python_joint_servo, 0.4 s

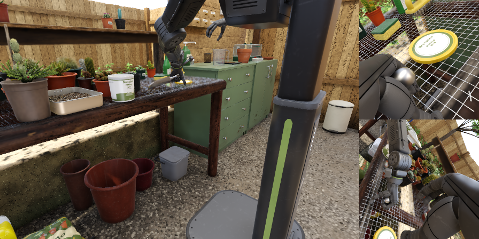R joints 52 99 -61 109 141 -47 -85, 429 -370 1072, 32 15 -94, 33 91 26, 54, tips 13 12 105, 18 78 106, 3 79 105, -10 79 103, -23 78 90. L joints 56 -11 -86 44 49 -32 46, 541 -209 819, -15 -32 -94, -90 43 -1, 13, tips 19 -8 103, 18 -31 62, 5 -36 67, -8 -30 63, -17 -33 60. Torso joints 780. Camera -212 691 1018, 61 -71 -34, -76 -65 -1
right.servo_j([0.905, 1.724, -1.057, 1.911, 2.464, -0.827, -1.477])
right.gripper.move(0.054)
right.move_thumb(0.013, 0.012, 0.105)
right.move_index(0.018, 0.078, 0.106)
right.move_middle(0.003, 0.079, 0.105)
right.move_ring(-0.010, 0.079, 0.103)
right.move_little(-0.023, 0.078, 0.090)
left.servo_j([0.979, -0.191, -1.502, 0.767, 0.853, -0.559, 0.803])
left.gripper.move(0.013)
left.move_thumb(0.019, -0.008, 0.103)
left.move_index(0.018, -0.031, 0.062)
left.move_middle(0.005, -0.036, 0.067)
left.move_ring(-0.008, -0.030, 0.063)
left.move_little(-0.017, -0.033, 0.060)
torso.move(0.780)

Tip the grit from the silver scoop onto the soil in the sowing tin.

right.move_thumb(0.013, 0.013, 0.105)
right.move_middle(0.003, 0.078, 0.106)
right.move_ring(-0.011, 0.079, 0.102)
right.move_little(-0.023, 0.079, 0.090)
left.servo_j([0.979, -0.196, -1.498, 0.753, 0.871, -0.553, 0.785])
left.gripper.move(0.008)
left.move_thumb(0.012, -0.009, 0.104)
left.move_index(0.015, -0.025, 0.066)
left.move_middle(0.005, -0.032, 0.076)
left.move_ring(-0.008, -0.028, 0.072)
left.move_little(-0.016, -0.032, 0.067)
